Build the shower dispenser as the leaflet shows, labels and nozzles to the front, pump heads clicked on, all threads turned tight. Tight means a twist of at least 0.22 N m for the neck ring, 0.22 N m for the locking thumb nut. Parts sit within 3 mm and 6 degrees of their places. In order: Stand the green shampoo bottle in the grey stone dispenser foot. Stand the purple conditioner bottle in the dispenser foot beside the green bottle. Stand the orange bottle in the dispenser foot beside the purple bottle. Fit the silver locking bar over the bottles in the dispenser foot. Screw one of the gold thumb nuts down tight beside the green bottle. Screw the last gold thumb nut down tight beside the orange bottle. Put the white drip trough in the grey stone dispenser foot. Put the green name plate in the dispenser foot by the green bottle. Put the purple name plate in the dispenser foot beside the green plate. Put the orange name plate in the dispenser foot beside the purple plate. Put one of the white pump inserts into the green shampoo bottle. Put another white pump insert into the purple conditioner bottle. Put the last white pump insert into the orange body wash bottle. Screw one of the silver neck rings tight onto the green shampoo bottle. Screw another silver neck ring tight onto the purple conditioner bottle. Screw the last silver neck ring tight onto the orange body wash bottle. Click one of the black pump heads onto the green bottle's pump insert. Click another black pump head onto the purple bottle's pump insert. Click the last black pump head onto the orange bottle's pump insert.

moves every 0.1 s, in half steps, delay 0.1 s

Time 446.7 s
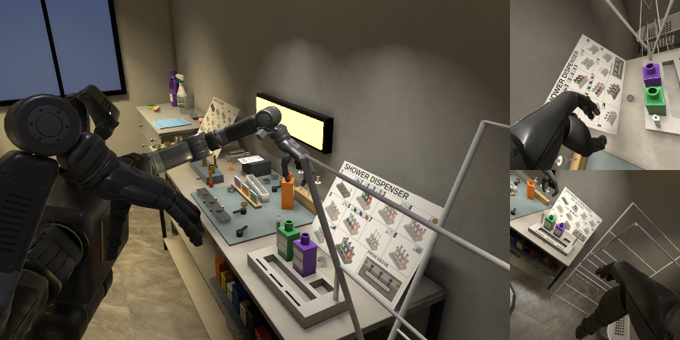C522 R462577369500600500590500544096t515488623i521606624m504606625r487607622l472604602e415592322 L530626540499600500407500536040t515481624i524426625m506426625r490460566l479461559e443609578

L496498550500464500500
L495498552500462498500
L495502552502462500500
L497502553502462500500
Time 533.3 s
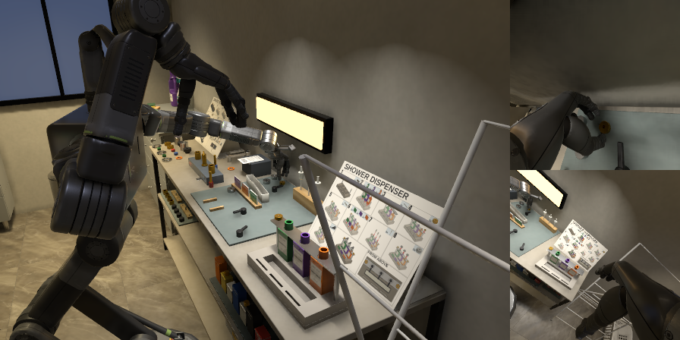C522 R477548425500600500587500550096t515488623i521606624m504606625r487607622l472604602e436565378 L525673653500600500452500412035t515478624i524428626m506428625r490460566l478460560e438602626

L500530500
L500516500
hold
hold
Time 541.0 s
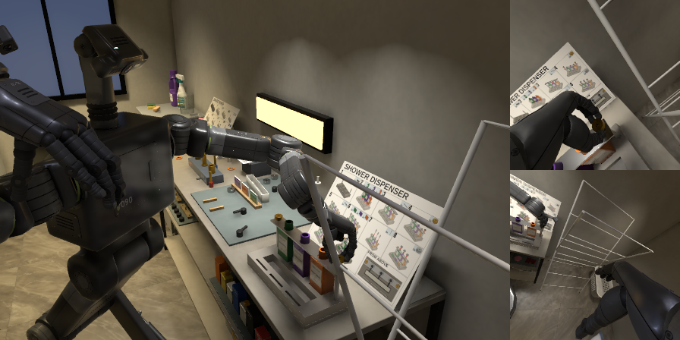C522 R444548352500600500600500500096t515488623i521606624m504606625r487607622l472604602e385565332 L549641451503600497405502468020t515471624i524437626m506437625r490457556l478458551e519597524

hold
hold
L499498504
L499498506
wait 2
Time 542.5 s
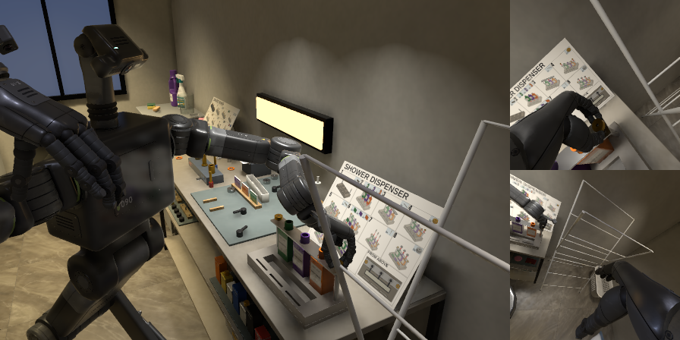C522 R444548352500600500600500500096t515488623i521606624m504606625r487607622l472604602e385565332 L549646451503600497405502468019t515472624i524437626m506437625r490457556l478458551e519599524

hold
L501500504500526500500
L501500504500552500500e494484550
L501500504500578500500t501490498
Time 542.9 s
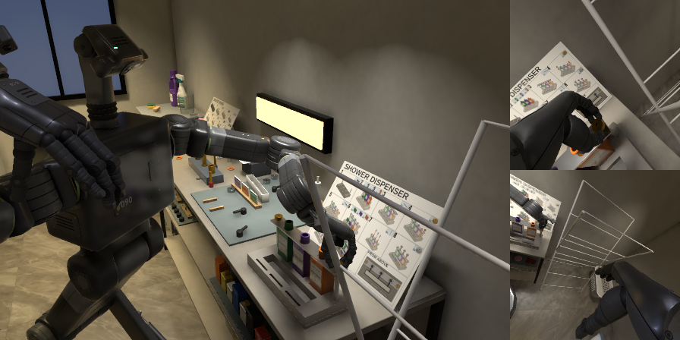C522 R444548352500600500600500500096t515488623i521606624m504606625r487607622l472604602e385565332 L549646451502600497401502486019t515472624i524437626m506438625r490457556l478458551e518598529

L501500504500598500500t500488497i499507498
L500500502500604500500t500487496i499508497m500503499
L500500502498604500500e481472565
L500500502498594500500i498509497e489456545
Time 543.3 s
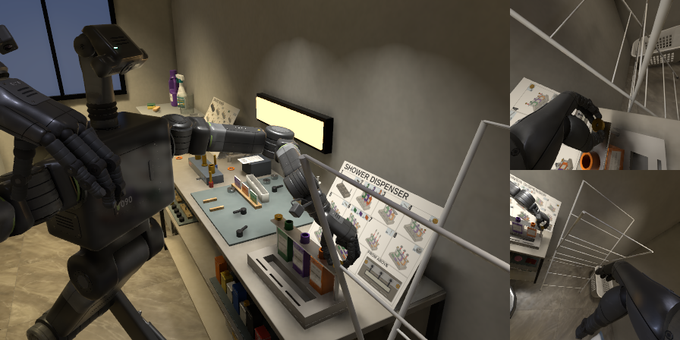C522 R444548352500600500600500500096t515488623i521606624m504606625r487607622l472604602e385565332 L549646451499600497417501556019t515471624i524437626m506437625r490457556l478458551e514593545

L500500502498580500500t501486496i498510497m500505499e497446525
L500500502498574500500t501484495i498512496m500506498e502456508
L500500502498572500500t501483495
L500500502500570500500
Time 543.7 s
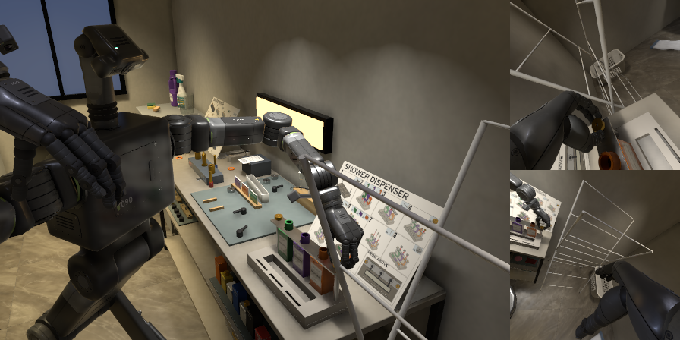C522 R444548352500600500600500500096t515488623i521606624m504606625r487607622l472604602e385565332 L549646451497600498459501591018t515470624i524437625m506438625r490457556l478458551e514585547

L500500500500572500500t501484495e510508478
L500500500498576500500
L500500500498582500500
L498500500500590500500e520516432
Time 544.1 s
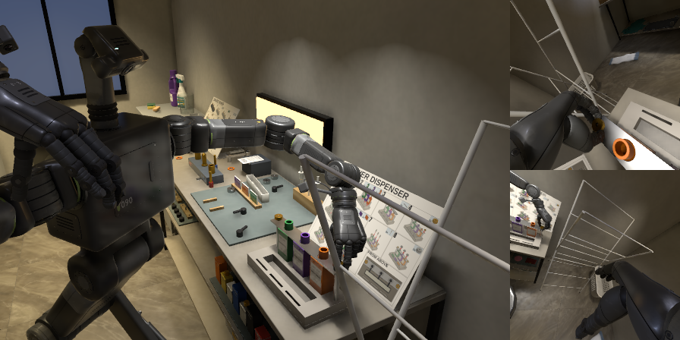C522 R444548352500600500600500500096t515488623i521606624m504606625r487607622l472604602e386565332 L550646451496600499513502599018t515470624i524437625m506438625r490457556l478458551e517588540

L498500500500600500500
L498500500500606500500
L498500500500608500500t501487496i498510497m500504499
L498500500502608500500t501485496i498511497m500505499e509492367
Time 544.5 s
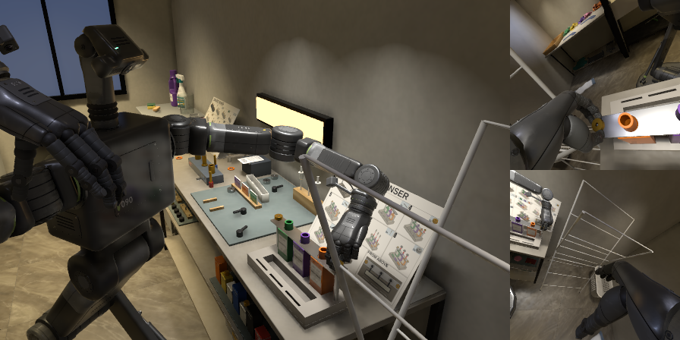C522 R444548352500600500600500500096t515488623i521606624m504606625r487607622l472604602e386565332 L550646451496600501578502563018t515470624i524437625m506438625r490457556l478458551e521591519

L496500501502608500500
L496500501502598500500t500491498i499507498m500503499
L497498503502564500500t500498500i500501500m500500499
L498498502502532498500t500500499i500499500m500498500
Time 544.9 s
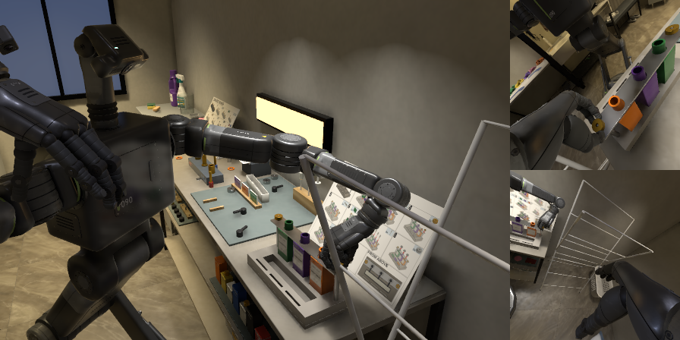C522 R444548351500600500600500500096t515488623i521606624m504606625r487607622l472604602e386565332 L549646451497600503600503503019t516472624i524437626m506438625r490457556l478458551e520589497

L499498504502512498500t500500499i500498500m500497500
Lt500501499i500497499m500497500
Lt500501500i500497500m500497500
L500498500t500503500i500496500m500496500
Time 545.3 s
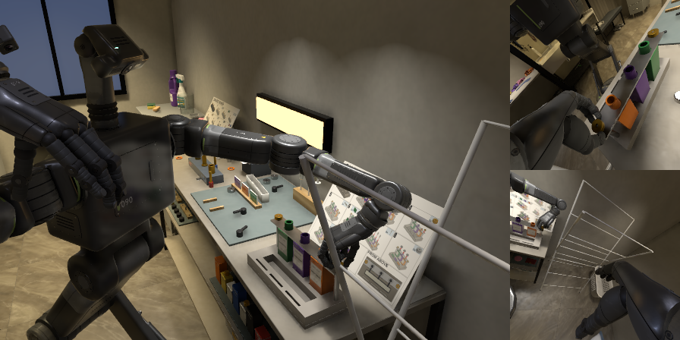C522 R444548352500600500600500500096t515488623i521606624m504606625r487607622l472604602e385565332 L549646451498600504600502497025t515474624i524434625m506435625r490457556l478458551e520588496

hold
Lt500501500i500497500m500497500r500501502l500501501
L499498504500492500500r500503503l500501503
L499498504500470498500i500499500r500502506l501503504
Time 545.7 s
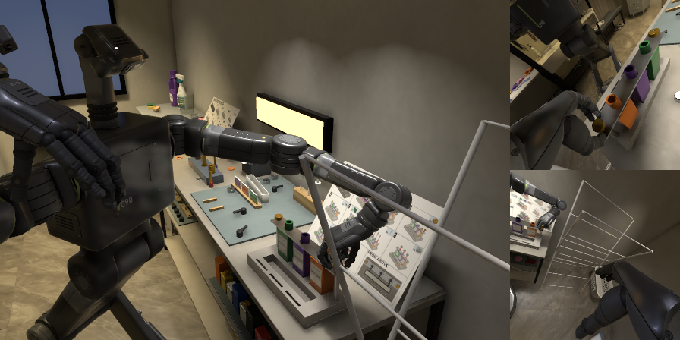C522 R444548352500600500600500500096t515488623i521606624m504606625r487607622l472604602e385565332 L549646451498600504600502499031t515476624i524430625m506431625r490459558l478459552e520588496

L499498504500446498500t500500501r500501504l501501505e511500561
L501498506499426496500r500500503
L501498504499412496500r500500502l500500503
L499498504497406497500r500500502e499502611
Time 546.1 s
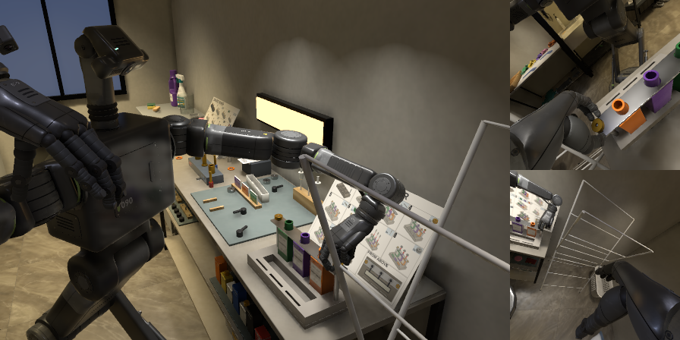C522 R444548352500600500600500500096t515488623i521606624m504606625r487607622l472604602e386565332 L550646451499600504588499548031t515476625i524430625m506431625r490460563l479461557e522589513

L497498505498406498500r500500502l500500502
L499496504498408498500r500500502
L498498502497406497500r500500502
L498498502497406497500e479482582
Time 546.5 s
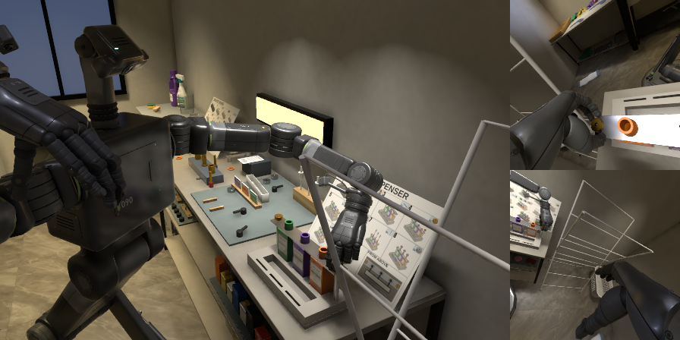C522 R444548352500600500600500500096t515488623i521606624m504606625r487607622l472604602e386565332 L549646451499600503538497593031t515476625i524430625m506431625r490460565l478461559e519589534

L497498503497410497500
L498496502497418497500
L496500501498426498500
L498498500498428498500
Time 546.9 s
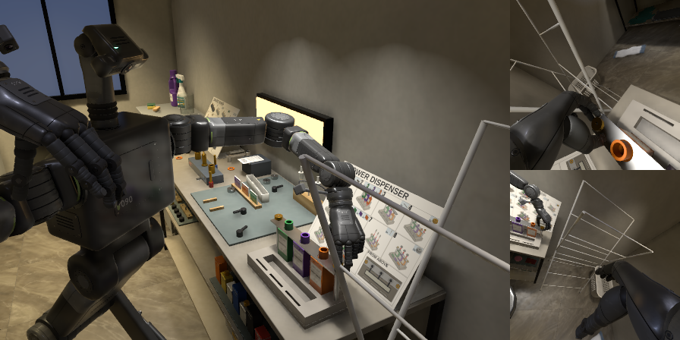C522 R444548352500600500600500500096t515488623i521606624m504606625r487607622l472604602e385565332 L549646452500600502477498597031t515476625i524430625m506431625r490460566l478461559e515584545

L498498500498430500500e494506511
L498498500498428500500e495534505
L498500500500418498500
L500498500500408498500
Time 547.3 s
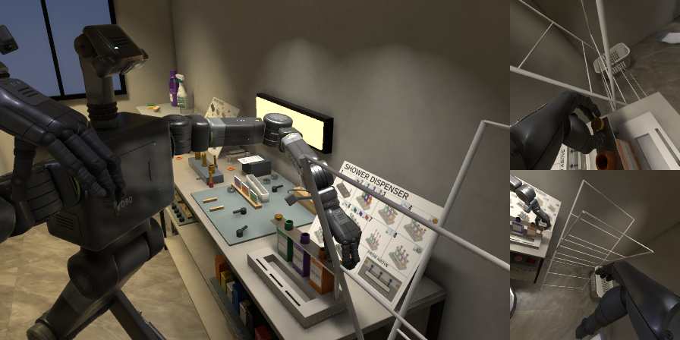C522 R444548352500600500600500500096t515488623i521606624m504606625r487607622l472604602e386565332 L549646452499600501430499571031t515476625i524430625m506431625r490460566l478461559e515588546

L502496498500406498500
L502498500500406498500
L500500500500408500500
L498500500500412500500t500496500i500504500m501502501
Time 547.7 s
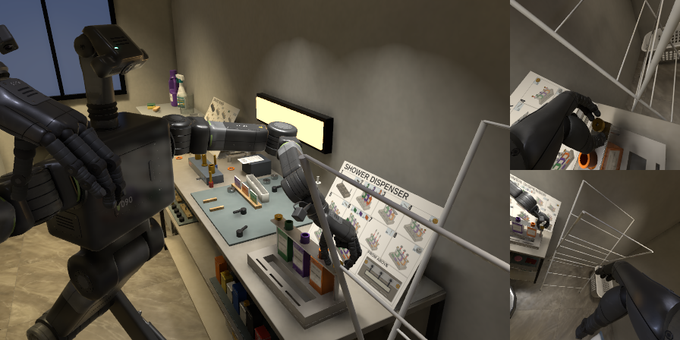C522 R444548352500600500600500500096t515488623i521606624m504606625r487607622l472604602e386565332 L549646451500600499401500511031t515476625i524430625m506431625r490460566l478461559e518592534

L498498500502436500500t500494500i500505500m501504501
L498500500502466502500t500494500i500505500m500505500
L498500502502486502500t500499500i500501500m500501500
Lt501491497i499504499m500504498r500500499l500500499
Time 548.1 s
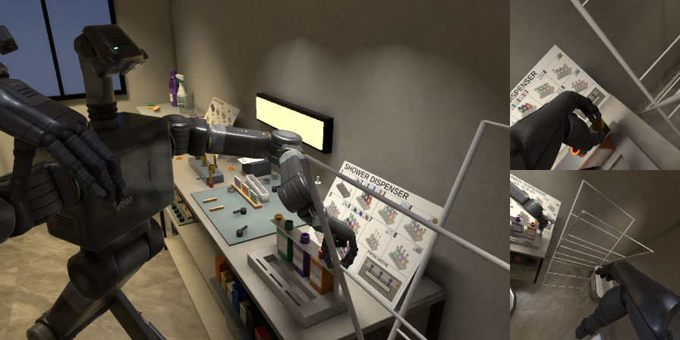C522 R444548352500600500600500500096t515488623i521606624m504606625r487607622l472604602e386565332 L549646451500600500402500480022t515471625i524435626m506434626r490460566l478461559e520594526

Lt502481493i498509497m500509496r500500497l501500497
L501498504500506500500t502477492i498512496m499511495
L501498504500526500500t502477492m499511496r500500497l501499497
L501498504500550500500t502476491i498512496m499511496r500500497e494486546
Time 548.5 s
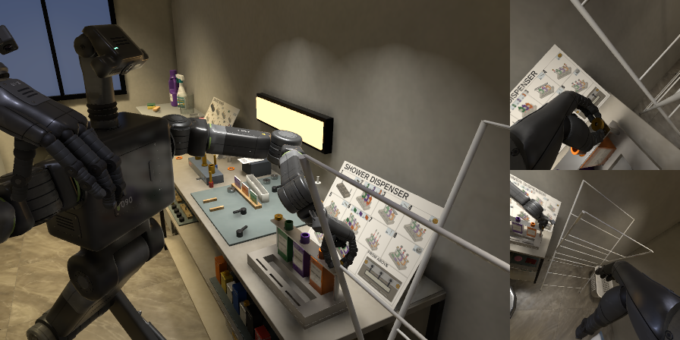C522 R444548352500600500600500500096t515488623i521606624m504606625r487607622l472604602e386565332 L549646451500600500401500487018t515469624i523436625m506436624r490460563l479460556e519594527

L501498504500576500500r500500497l500500498
L501498504500594500500m500509496r500500497l500500498
L501498504500602500500t501477491i499512496r500499497l500500498e479478574
L500498502498600500500t501478492m500508497r500499497l500499498
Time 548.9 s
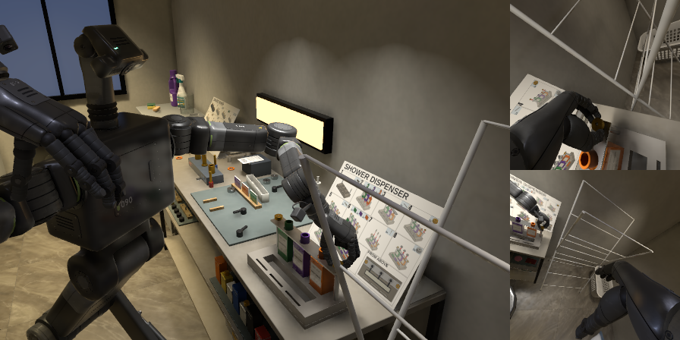C522 R444548352500600500600500500096t515488623i521606624m504606625r487607622l472604602e386565332 L549646451500600501412499548018t516469624i523435625m506437624r490460559l479460554e516590541

L500498502498590500500t500480493l500499498e489460537
L500498502498580500500i499511497m500508497r500499498e497450517
L500498502498574500500t500481493l500499499
L500498502498570500500m500507497r500499499l500499499
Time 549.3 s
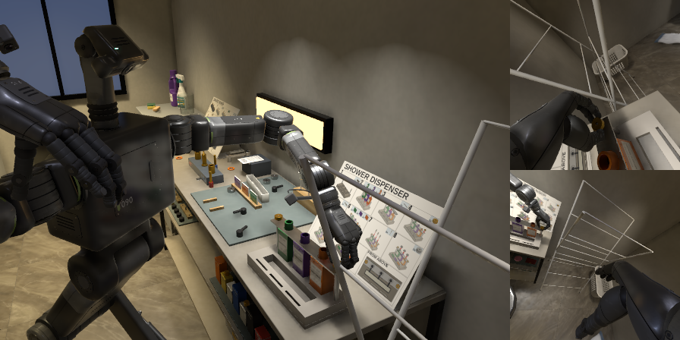C522 R444548352500600500600500500096t515488623i521606624m504606625r487607622l472604602e386565332 L549646452500600501457499590018t516469624i524435625m506436625r490459557l478459552e515583546

L500498500498568500500t500482494r499498499
L500498500500572500500t499486495i498509497m500506497
L500498500500582500500t499489497i499507498m500504499
L500498500500588500500
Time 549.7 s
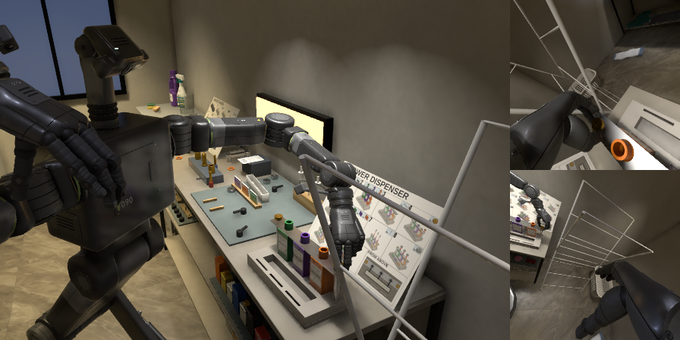C522 R444548352500600500600500500096t515488623i521606624m504606625r487607622l472604602e386565332 L549646452500600501508499600019t515469624i524435625m506436625r490457556l478458551e517587541

L500498500500596500500t499486496i499509498m500506498e521514426
L500498500500602500500t499485495
L500498500500606500500t500484495
L498500500500606500500t500482494i498510497m500507497
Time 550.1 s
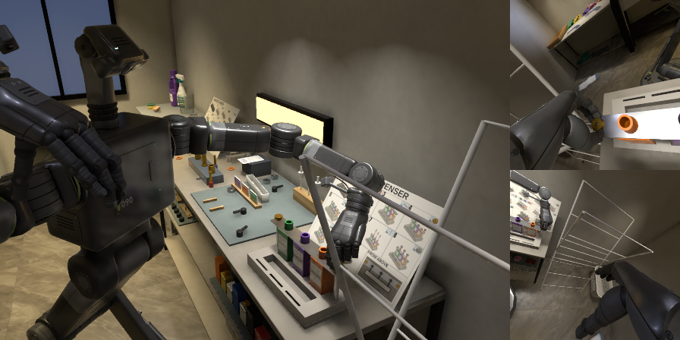C522 R444548352500600500600500500096t515488623i521606624m504606625r487607622l472604602e386565332 L550646451500600500573500568019t515469624i524435625m506436625r490457556l478458551e521590523

L498498500500606498500t500481494m500508497e507490380
L498498500502604498500t500484495i499509497m500506497
L498498500502578498500t500493498i500504499m500502499
L498498500502546500500t500501500i500499500m500499500
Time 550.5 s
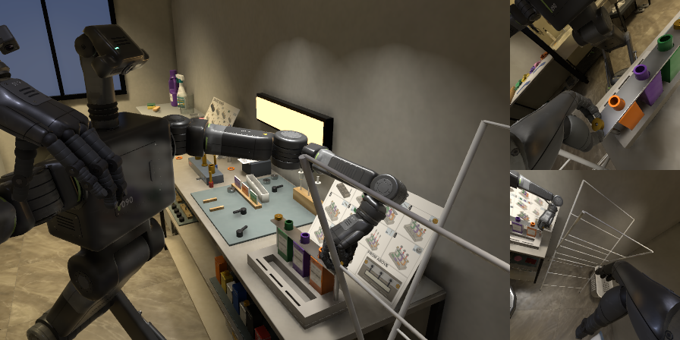C522 R445548352500600500600500500096t515488623i521606624m504606625r487607622l472604602e386565332 L550646451499600499600501506019t515470624i524436625m506436624r490457556l478458551e521588501

L498498502502520500500i500498500m500498500
Lt500501500i500498500m500497500
Lt500501499i500497500m500497500
L500498502502500498500t500502499i500497500m500497500
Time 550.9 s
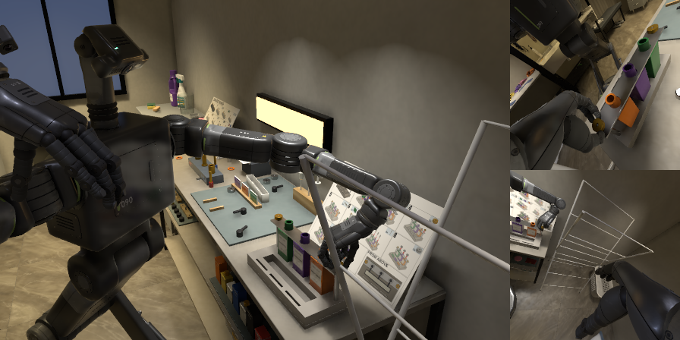C522 R444548352500600500600500500096t515488623i521606624m504606625r487607622l472604602e385565332 L549646451499600500600501497024t515473624i524433625m506433624r490457556l478458551e520588498

Lt500502500
L498498502500482498500t500502500r500501501l500501501
L499500504500458500500t500502501m500499501r500501502l500500503
L501500506500432500500r500502506l500501504e505504573
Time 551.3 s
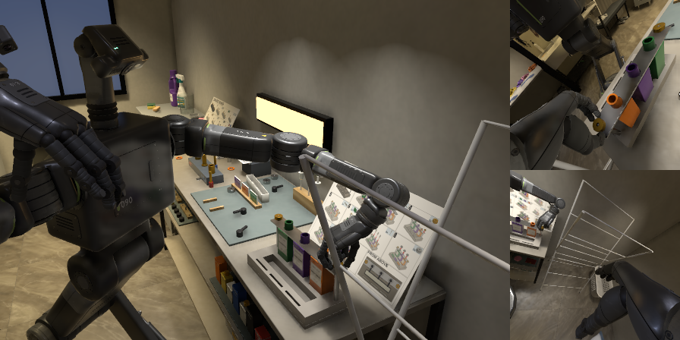C522 R444548351500600500600500500096t515488623i521606624m504606625r487607622l472604602e386565332 L549646451500600500599500511029t515475624i524431625m506431625r490458557l478458552e521589502

L501498506498410500500i500499500r500501504l501502506
L499496506498400498500m500499500r501502504e499502619
L497498505498396500500r500502503l500500502
L497498503498396500500r500501503l500500502
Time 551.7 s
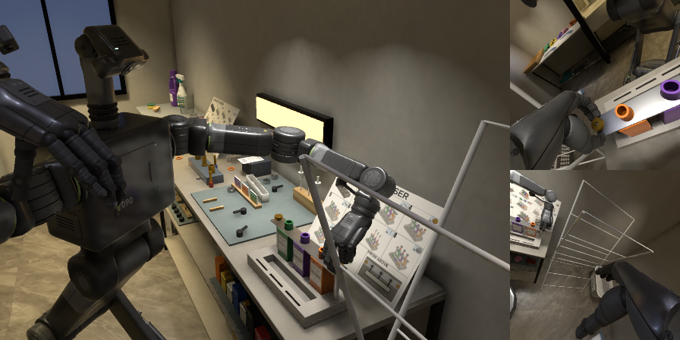C522 R444548352500600500600500500096t515488623i521606624m504606625r487607622l472604602e386565332 L550646451500600501569499572031t514476624i524430625m506430625r490461563l478460558e521589525

L498498502498398500500e478488599
L498496502498404498500l501501502
L498496500498414498500r500499501e481468563
L496498501498420498500r500499501
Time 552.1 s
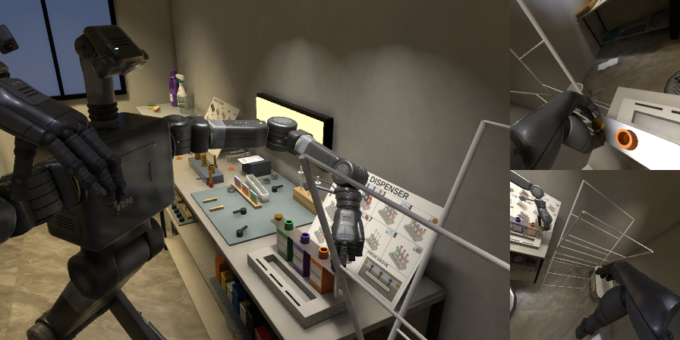C522 R444548352500600500600500500096t515488623i521606624m504606625r487607622l472604602e386565332 L549646452500600501506499600031t514476624i524430625m506430625r490461565l479461560e517585542

L498498500498428498500r500499501
L496498501498432500500
L496498501498432500500e496500509
L498500500500428500500e497532503
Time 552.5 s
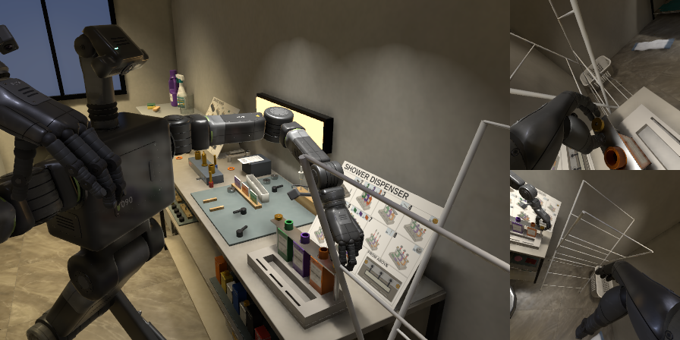C522 R444548352500600500600500500096t515488623i521606624m504606625r487607622l472604602e386565332 L549646452500600500456500590031t514476624i524430625m506430625r490460566l479461560e515581546

L500498500500422500500e497554497
L502498502500416500500
L500498500500404500500
L500498498500398498500
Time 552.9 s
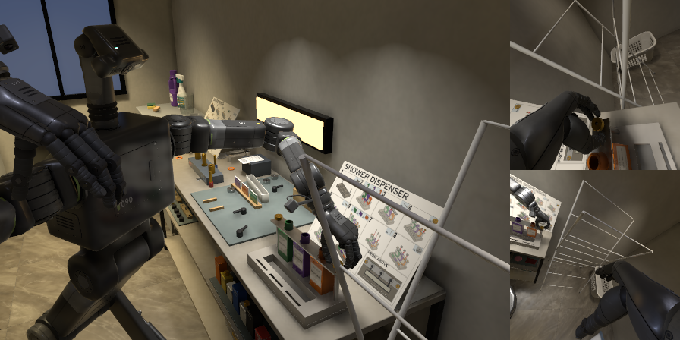C522 R444548352500600500600500500096t515488623i521606624m504606625r487607622l472604602e386565332 L549646452500600500412500547031t514476624i524430625m506430625r490460566l479461560e516590542

L500498498500396498500
L500498500502414500500t501494500i500504500m500505500
L498500502502446502500
L498500502502474500500t500495500i500504500m500505500
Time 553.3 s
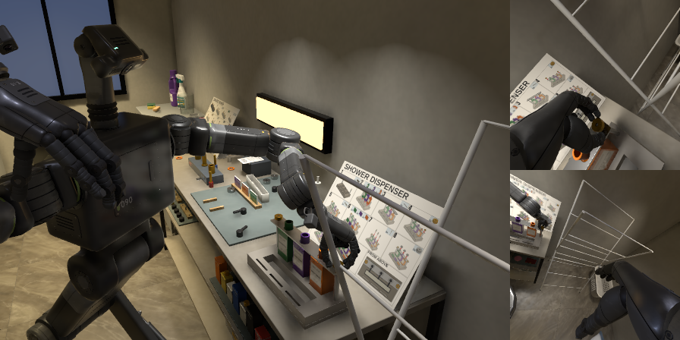C522 R444548351500600500600500500096t515488623i521606624m504606625r487607622l472604602e386565332 L549646451500600500401500490024t515472625i524433625m506434625r490460566l479461560e519594528

Lt500501500i500504500m500504500
Lt501493498i500502500m500503499l500500499
Lt502481494i499507498m500508497r500500498l500500497
L498498502500512502500t503471489i498512496m500512494r500500497l501500497e500490510
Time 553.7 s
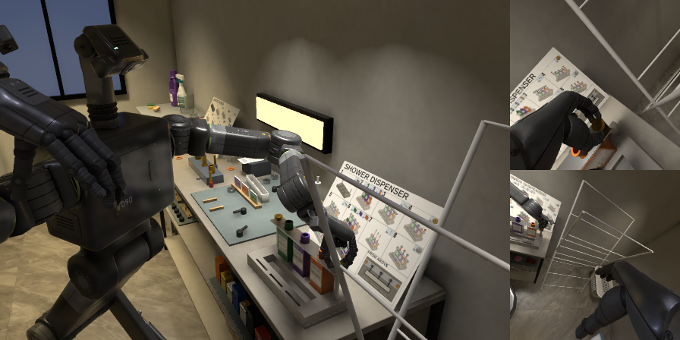C522 R444548352500600500600500500096t515488623i521606624m504606625r487607622l472604602e386565332 L549646451501600500401501486020t515470624i524435625m506436625r490460565l479461559e519595527

L501498504500534500500t503474490i498511496r500500497
L501498504500560500500t502476491i498512496r500500497l501499497
L500498502500584500500t502477492i498511497m499511496r500500497
L500498502500598500500t501478492m499510496r500500497l500500498e480476572
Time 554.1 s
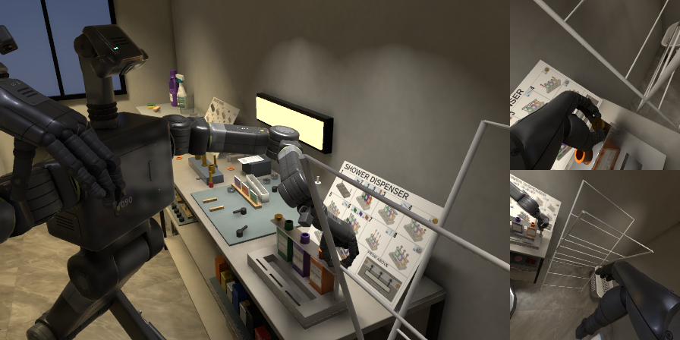C522 R444548352500600500600500500096t515488623i521606624m504606625r487607622l472604602e386565332 L549646451500600501403500526018t516469624i523435625m506437624r490460561l479460555e517592537

L500498502500600500500t501481494i499509497m500508497r500500497l500500498
L500498502498594500500i499510497l500500498e485474544
L498500502498584502500t500482494m500507497r500499497l500499498e493460526
L498498502500576500500t500483494i499509497e501462506
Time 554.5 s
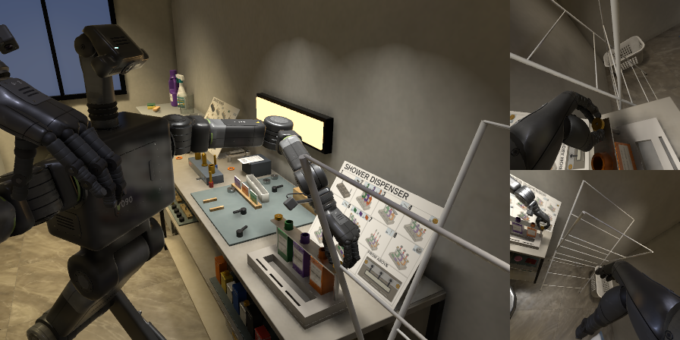C522 R444548352500600500600500500096t515488623i521606624m504606625r487607622l472604602e385565332 L549646452500600501441499581018t516469624i523435625m506436625r490460558l479460553e515585546

L500498500500572500500
L500498500498570500500t499489497i500506498m501505498r499499499l500499499
L500498500498572500500t499488496i499507498
L498498500500578500500t500484495i499508498m500507498r500498499
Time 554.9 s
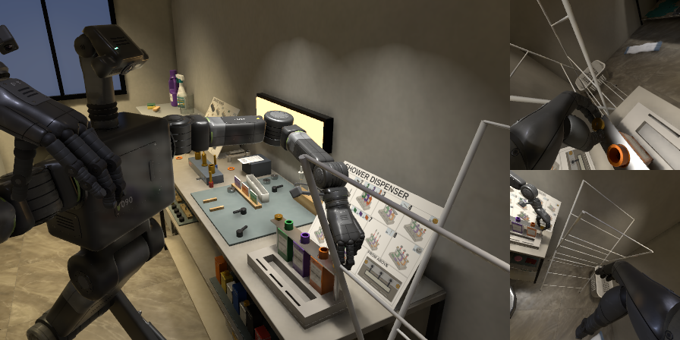C522 R444548352500600500600500500096t515488623i521606624m504606625r487607622l472604602e386565332 L549646452500600500489500599019t516469624i524435625m506436625r490458556l478459551e516585544

L498498500500586500500t500485496m500506498
L498498500500594500500m500507497e520516432
L498498500500600500500
L498498500500604500500t500486496i499507498m500506498
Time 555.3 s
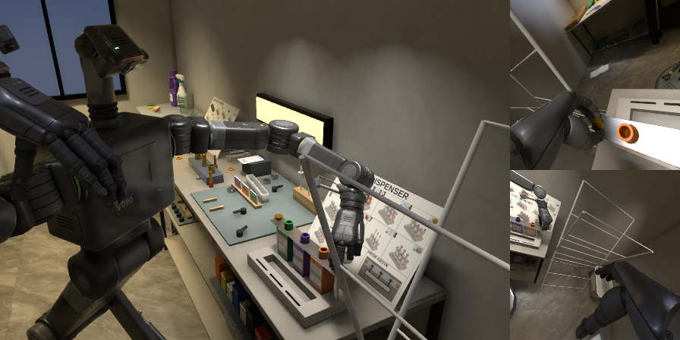C522 R445548352500600500600500500096t515488623i521606624m504606625r487607622l472604602e386565332 L550646451500600500554500584019t516469624i524435625m506436625r490457556l478458551e520589530

L498498500500604500500e515500388
L498498500502606500500t500484495i499508498m500507498
L498498500502602498500t500483494m500507497
L497498503502588500500t500490497i499505499m500504498
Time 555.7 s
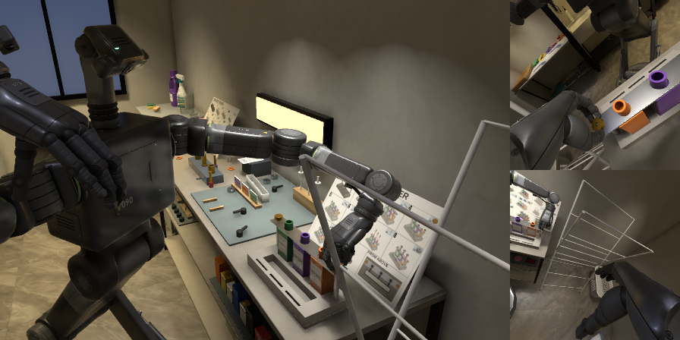C522 R445548352500600500600500500096t515488623i521606624m504606625r487607622l472604602e386565332 L550646451500600499597500524018t516469624i524435625m506437625r490457556l478458551e521589507

L497498503502558500500t500499500i500501500m500500499
L498498502502528498500t500501500i500499500m500499500
L499498504502510498500i500498500m500497501
Lt500501500i500497500m500497501
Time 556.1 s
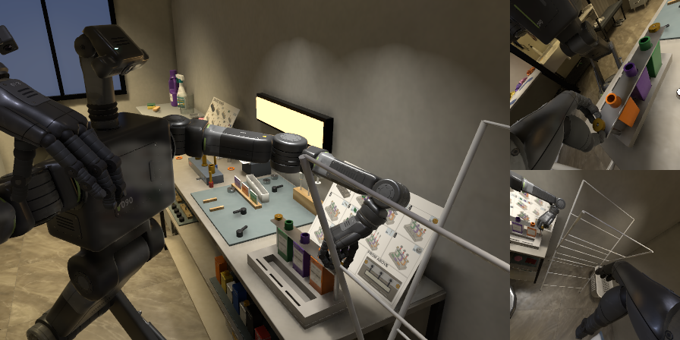C522 R444548352500600500600500500096t515488623i521606624m504606625r487607622l472604602e386565332 L549646451500600500600500497023t516472625i524434625m506436625r490457556l478458551e521588499

Lt500501500i500496500m500496500
Lt500503500m500496500
Li500499500
L500498502500494500500r500501502l500501501
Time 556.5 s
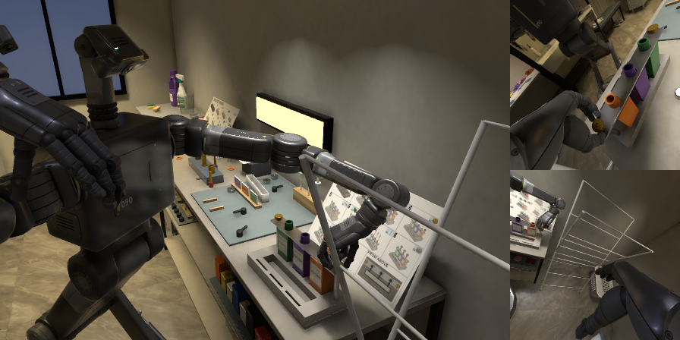C522 R444548352500600500600500500096t515488623i521606624m504606625r487607622l472604602e386565332 L549646451500600500600500497029t515475625i524431625m506431625r490457556l478458551e521588499

L501498504500474500500r500503503l501503503e503496524
L499500504500448500500r500502506l501502505
L499498506500422498500i500499500r500501504
L499498504498404498500l500500502e503506610
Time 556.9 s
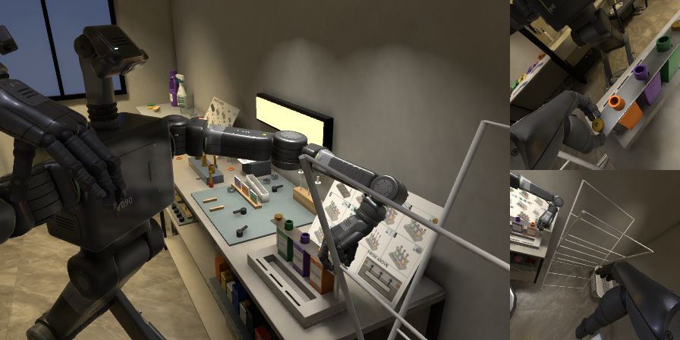C522 R444548352500600500600500500096t515488623i521606624m504606625r487607622l472604602e386565332 L549646451501600501595499532030t515476625i524431625m506431625r490460561l479461556e522589509

L499498504498398500500r500500502l500500502
L499498504498396500500
L498498502498394498500r500500502l500500502e480494609
L498496502498398498500r500500502l500500502
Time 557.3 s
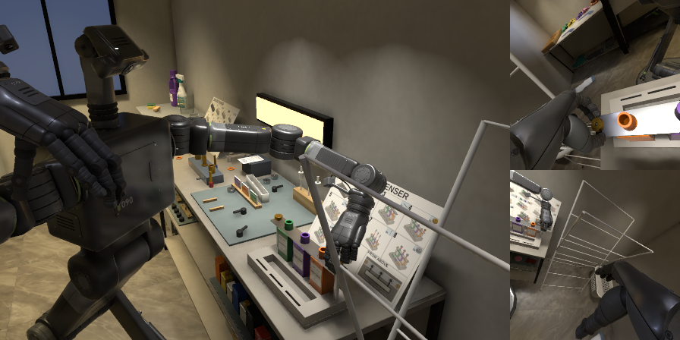C522 R444548352500600500600500500096t515488623i521606624m504606625r487607622l472604602e386565332 L550646452501600501547498588030t515476625i524430625m506431625r490460563l479461558e519589532

L497496503496408499500r500500502e479478574
L498498500496416499500r500500502e485466552
L498498500498424498500
L496498501498428500500
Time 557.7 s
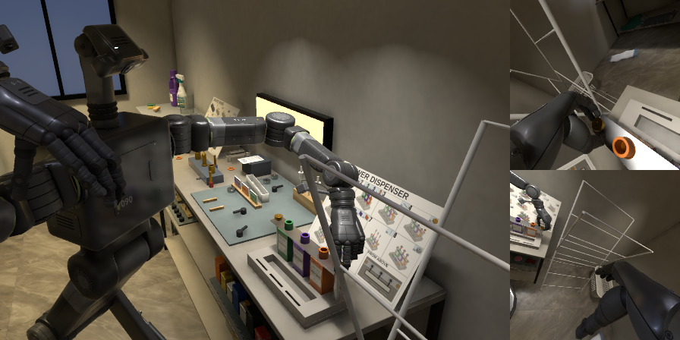C522 R444548352500600500600500500096t515488623i521606624m504606625r487607622l472604602e386565332 L550646452501600501486499599030t515476625i524430625m506431625r490460566l478461559e516583544

L496498501498432500500
L496500501500432500500e495520507
L498498500500426500500e496550501
L502498502498420500500e499554488
